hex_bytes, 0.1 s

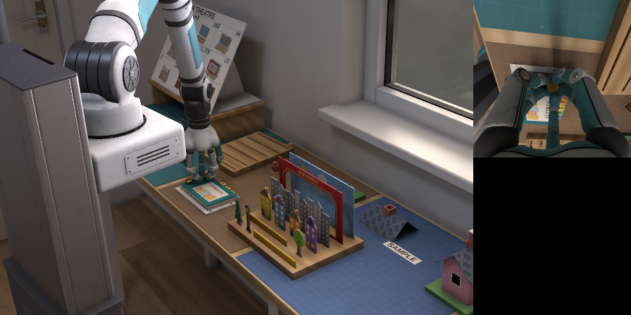R -141 892 1687, 0 100 0, 96 0 -28, 25, tips 0 -21 145, 17 -11 145, 17 13 145, -8 18 144, -21 -4 145. Base. Camera 929, -2 45 89, 100 5 0

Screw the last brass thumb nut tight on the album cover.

800800800800800800DB78008008008008008007FB7F17FD8008008008118037FD800800800
